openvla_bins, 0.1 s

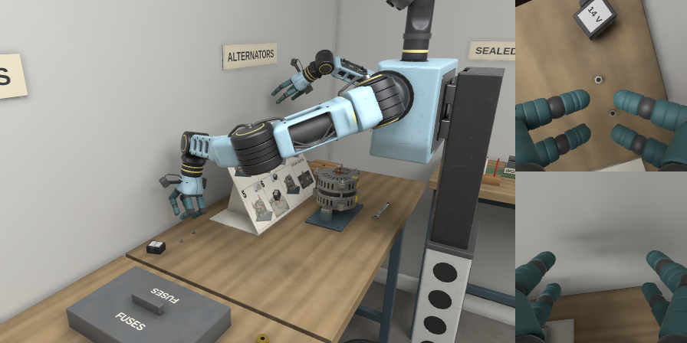R 108 -305 1535, -61 41 67, 63 -27 73, 87, tips 19 -52 131, 19 52 131, -19 52 131, -19 -52 131. L -208 137 1095, -17 96 21, -60 -27 75, 18, tips 19 17 109, 19 -17 109, -19 -17 109, -19 17 109. Base. Camera 565, 0 -94 -34

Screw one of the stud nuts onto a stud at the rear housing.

128 128 128 128 128 128 198 128 128 128 128 128 128 128 128 128 128 128 128 128 133 130 139 120 116 41 128 128 128 128 128 128 128 128 128 128 128 128 128 128 128
